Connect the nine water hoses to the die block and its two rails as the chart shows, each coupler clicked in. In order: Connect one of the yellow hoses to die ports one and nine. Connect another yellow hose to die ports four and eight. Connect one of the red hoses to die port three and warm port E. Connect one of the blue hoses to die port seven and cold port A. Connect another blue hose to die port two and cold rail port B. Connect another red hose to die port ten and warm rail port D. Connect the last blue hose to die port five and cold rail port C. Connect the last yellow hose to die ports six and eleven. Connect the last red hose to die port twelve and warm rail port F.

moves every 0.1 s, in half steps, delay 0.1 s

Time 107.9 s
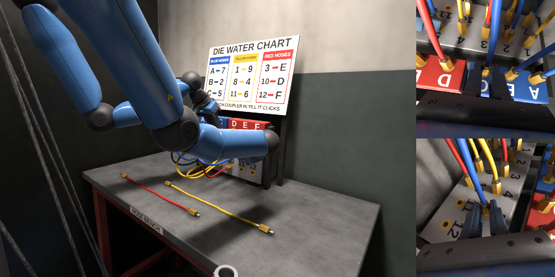C513 R533564461480543588463414534018e486520360 L512541479542579545427500568018e417524429

R505500506 L518500524
hold
hold
R503500503 L509500513
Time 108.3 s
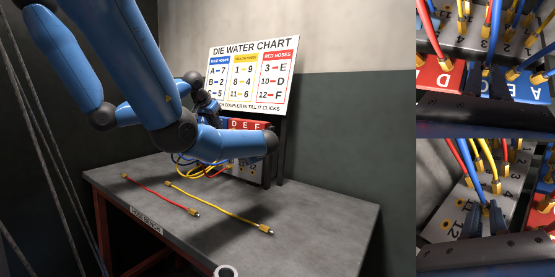C513 R533564461481543588463414534018e485520360 L513541479541580544427500568018e419524430

R500500500 L501500504
R497500497 L497500500
R498500494 L496500496
R498500494
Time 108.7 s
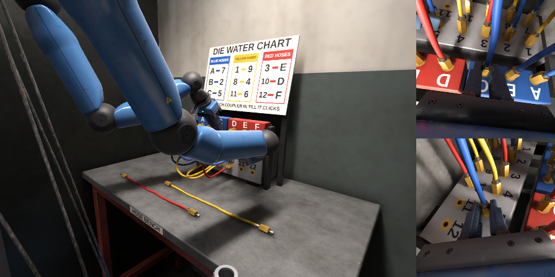C513 R533564461481543588463414534018e484521359 L513541479543578545427501568018e417525428

hold
hold
R496500496500500500512 L495498497500500500512
hold
hold
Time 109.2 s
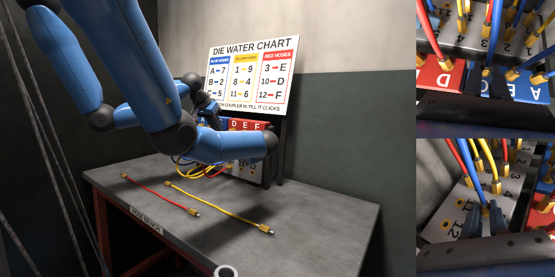C513 R533564461481542589463413534018e484521359 L512541479543578546427501568021e416525428

L497498497
hold
hold
R502496490 L496492496
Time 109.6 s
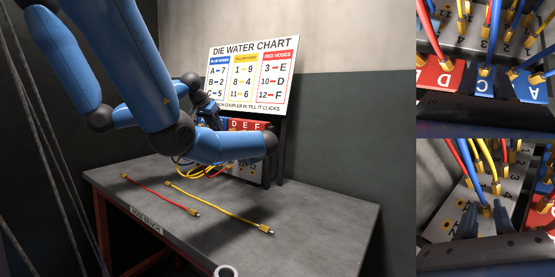C513 R532564460481542589463413534030e483521358 L512541479543578546427501568030e416525428

R506486471 L487476485
R510484457499504499500 L472464477500498500500
R513490451492510497500 L456460472500492500500
R513504454485516495500 L444468473500486500500
